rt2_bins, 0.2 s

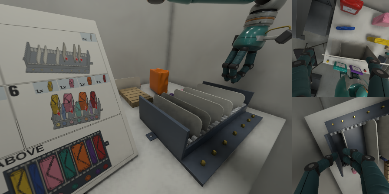R 194 -526 124, 4 3 -100, 47 88 5, 11, tips 0 -15 146, 12 14 147, -12 13 146. L 509 169 356, 0 0 -100, 0 -100 0, 126, tips 0 75 145, 12 -74 147, -12 -74 147. Base. Head -45 24. Camera 172 -65 201, 65 -64 -41, -71 -71 0

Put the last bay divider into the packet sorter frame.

0 128 128 128 128 128 128 232 128 128 128 128 128 128 128 128 128 128 128 128 128 128 128 0 128 128 128 128 128 128 128 128 128 126 128 128 128 128
